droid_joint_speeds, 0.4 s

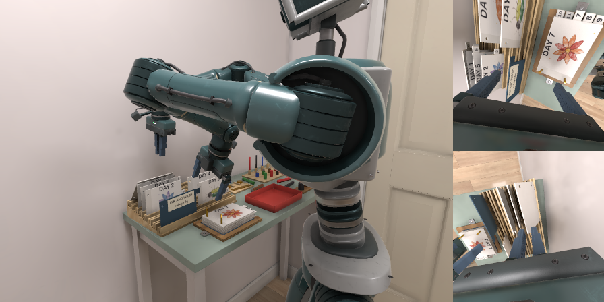R joints 113 33 -118 85 -78 75 -17, 550 -202 235, 12 -7 -99, 89 -44 14, 13. L joints 102 -10 -111 103 70 -65 3, 355 -146 148, 38 -18 -91, -80 42 -42, 110. Torso joints 479. Base. Camera 62 627 452, 27 -93 -23, -96 -28 -1

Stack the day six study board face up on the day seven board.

[0.03, -0.14, -0.33, 0.75, -1.22, -0.29, 1.28, 0.88, 0.00, 0.00, 0.00, 0.00, 0.00, 0.00, 0.00, 0.00, -0.001, 0.000, 0.000, 0.000]
